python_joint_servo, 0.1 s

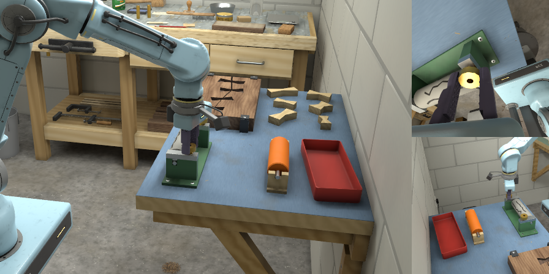R joints 11 20 32 100 -33 75 -158, 509 109 90, 0 0 -100, -31 -95 0, 27. Torso joints 370. Camera 683 -867 571, -12 90 -42, 99 15 3
arm.servo_j([0.198, 0.343, 0.567, 1.746, -0.571, 1.314, -2.766])
arm.gripper.move(0.027)
torso.move(0.370)

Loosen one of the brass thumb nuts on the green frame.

arm.servo_j([0.201, 0.343, 0.570, 1.744, -0.564, 1.319, -2.772])
arm.gripper.move(0.038)
